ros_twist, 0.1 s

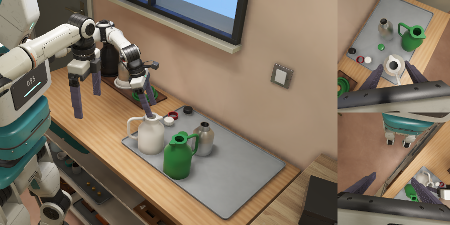R 371 -34 435, 0 0 -100, 0 100 0, 128. L 487 298 221, 33 4 -94, 12 -99 0, 80. Base. Camera 837 -930 1107, -18 80 -58, 97 25 5

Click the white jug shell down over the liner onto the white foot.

right_twist: {linear: {x: 0.000, y: 0.000, z: 0.000}, angular: {x: 0.00, y: 0.00, z: 0.00}}
right_gripper: {position: 0.128}
left_twist: {linear: {x: 0.005, y: 0.005, z: -0.065}, angular: {x: 0.00, y: 0.00, z: 0.00}}
left_gripper: {position: 0.080}
cmd_vel: {linear: {x: 0.000, y: 0.000}, angular: {z: 0.00}}
